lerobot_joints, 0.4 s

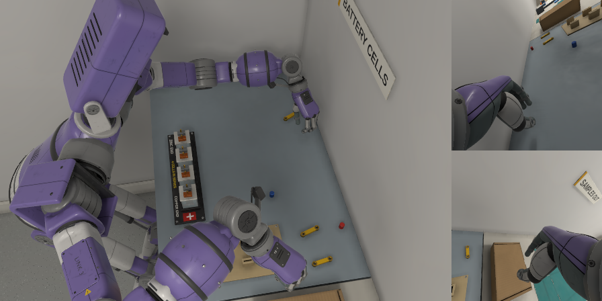R joints 138 61 -97 115 -113 87 -103, 534 -269 292, 0 0 -100, 91 -42 0, 19, tips 16 23 125, 15 70 125, 6 43 74, -10 40 66. L joints 72 38 -19 56 73 -76 -60, 604 344 42, 0 0 -100, -64 77 0, 25, tips 15 -27 124, 23 -67 125, 6 -67 125, -10 -40 66. Torso joints 395. Base. Camera 472 -580 1179, -9 57 -82, 99 10 -4
{"right_j1.pos": 138.4, "right_j2.pos": 61.2, "right_j3.pos": -96.7, "right_j4.pos": 114.5, "right_j5.pos": -113.4, "right_j6.pos": 87.2, "right_j7.pos": -102.6, "right_grip.pos": 19, "right_thumb_x.pos": 15.6, "right_thumb_y.pos": 23.3, "right_thumb_z.pos": 124.6, "right_index_x.pos": 15.3, "right_index_y.pos": 70.4, "right_index_z.pos": 125.1, "right_middle_x.pos": 6.5, "right_middle_y.pos": 43.2, "right_middle_z.pos": 74.4, "right_ring_x.pos": -9.8, "right_ring_y.pos": 40.3, "right_ring_z.pos": 65.6, "left_j1.pos": 72.2, "left_j2.pos": 38.1, "left_j3.pos": -19.4, "left_j4.pos": 55.8, "left_j5.pos": 72.7, "left_j6.pos": -75.6, "left_j7.pos": -60.5, "left_grip.pos": 26, "left_thumb_x.pos": 15.2, "left_thumb_y.pos": -26.9, "left_thumb_z.pos": 124.4, "left_index_x.pos": 23.3, "left_index_y.pos": -66.6, "left_index_z.pos": 125.0, "left_middle_x.pos": 6.5, "left_middle_y.pos": -66.7, "left_middle_z.pos": 125.0, "left_ring_x.pos": -9.8, "left_ring_y.pos": -40.4, "left_ring_z.pos": 66.4, "t1.pos": 395.5, "forward.pos": 0.0, "left.pos": 0.0, "turn_left.pos": 0.0}

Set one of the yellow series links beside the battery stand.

{"right_j1.pos": 138.4, "right_j2.pos": 61.2, "right_j3.pos": -96.7, "right_j4.pos": 114.5, "right_j5.pos": -113.4, "right_j6.pos": 87.2, "right_j7.pos": -102.5, "right_grip.pos": 19, "right_thumb_x.pos": 15.5, "right_thumb_y.pos": 22.8, "right_thumb_z.pos": 124.6, "right_index_x.pos": 15.1, "right_index_y.pos": 70.6, "right_index_z.pos": 125.6, "right_middle_x.pos": 6.4, "right_middle_y.pos": 43.4, "right_middle_z.pos": 73.8, "right_ring_x.pos": -9.8, "right_ring_y.pos": 41.0, "right_ring_z.pos": 65.0, "left_j1.pos": 70.5, "left_j2.pos": 41.9, "left_j3.pos": -17.0, "left_j4.pos": 55.4, "left_j5.pos": 75.4, "left_j6.pos": -77.6, "left_j7.pos": -64.0, "left_grip.pos": 26, "left_thumb_x.pos": 15.4, "left_thumb_y.pos": -26.8, "left_thumb_z.pos": 123.7, "left_index_x.pos": 23.3, "left_index_y.pos": -66.7, "left_index_z.pos": 125.0, "left_middle_x.pos": 6.5, "left_middle_y.pos": -66.7, "left_middle_z.pos": 125.0, "left_ring_x.pos": -9.8, "left_ring_y.pos": -40.4, "left_ring_z.pos": 65.8, "t1.pos": 395.5, "forward.pos": 0.2, "left.pos": 0.0, "turn_left.pos": 0.0}
